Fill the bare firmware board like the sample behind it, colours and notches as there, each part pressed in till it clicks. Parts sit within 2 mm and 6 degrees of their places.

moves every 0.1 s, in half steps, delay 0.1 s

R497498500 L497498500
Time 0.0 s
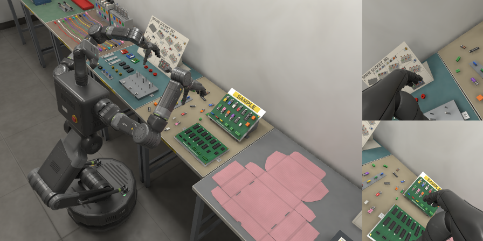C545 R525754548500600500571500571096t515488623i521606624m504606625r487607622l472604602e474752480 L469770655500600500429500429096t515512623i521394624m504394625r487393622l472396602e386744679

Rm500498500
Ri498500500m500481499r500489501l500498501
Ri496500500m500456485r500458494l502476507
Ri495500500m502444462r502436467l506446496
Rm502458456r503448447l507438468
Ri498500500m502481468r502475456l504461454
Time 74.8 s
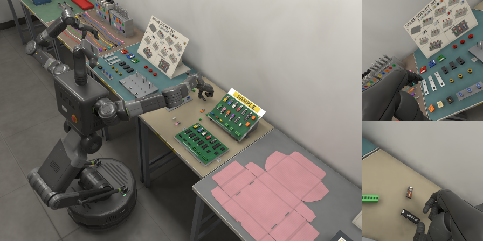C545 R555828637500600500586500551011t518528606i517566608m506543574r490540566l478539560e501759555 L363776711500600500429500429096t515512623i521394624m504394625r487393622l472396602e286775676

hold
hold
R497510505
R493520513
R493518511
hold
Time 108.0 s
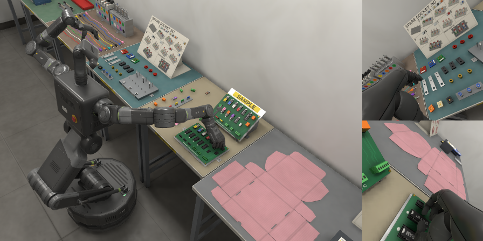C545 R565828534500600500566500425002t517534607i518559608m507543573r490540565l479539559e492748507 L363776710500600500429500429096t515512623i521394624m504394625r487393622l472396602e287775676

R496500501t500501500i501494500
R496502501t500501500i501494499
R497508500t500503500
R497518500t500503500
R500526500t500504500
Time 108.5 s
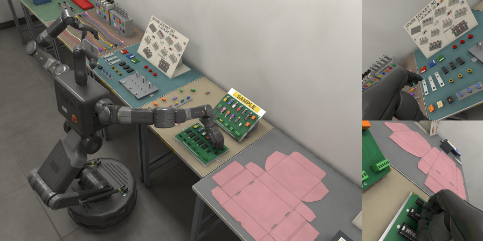C545 R564829535500600500566500425000t517536607i519552608m507543574r490540566l479539560e492748506 L363776710500600500429500429096t515512623i521394624m504394625r487393622l472396602e287775676

R498532501501498502500t501501498i500499500
R498536501t501505496i500496499m500500498r500500498l500500498
Rt501508495i501493498m500500497r500500497l501500497
Rm500500497
Rm500500497r500500497l501501497
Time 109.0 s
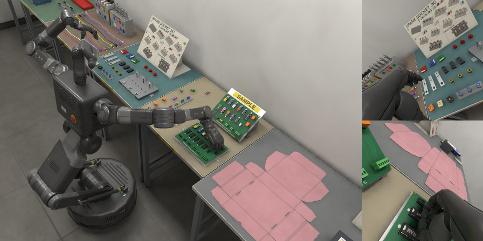C545 R564830535502600500566499425000t517537605i520550603m507543572r490540564l479539558e493749507 L362776710500600500429500429096t515512623i521394624m504394625r487393622l472396602e287775676

Rm500500497r500500497
R499526498r500500498l500500498
R499506498t502505498i500499502m499500500r499500500l501500500
R498486501t501500500i499506504m500500502r500500502l501499502
R496472508500496503500t501496501i498511504m500501504r500501504l500498503
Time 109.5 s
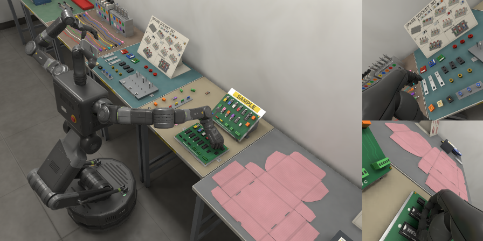C545 R564830535501600500566499425000t517537605i520549603m507543569r490540561l479540555e492750506 L363776710500600500429500429096t515512623i521394624m504394625r487393622l472396602e287775677

R488464520500492500500t500495501i498511503l500499503
R473474545500480500500m500500502r500500502
R460486571500468500500m500500502r500500502
R451494592500460500500t499493501i499507500r500499501l500500501
R447498600500456500500t499488501i499512500
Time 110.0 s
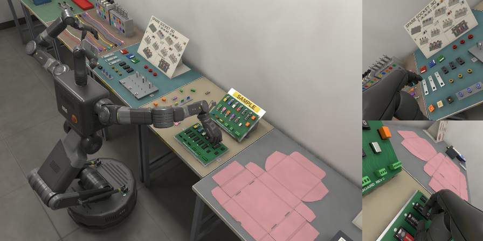C545 R559825543500600500576500435005t518533606i518561608m507544573r490541565l479539558e491746505 L363775710500600500429500429096t515512623i521394624m504394625r487393622l472396602e287775676

R447500600500456500500t498487500i498514500
R446500598500456500500t499491500l500501501e502476532
R446498598501456502500
R446498598501456502500t500498500
R444500599501454502500
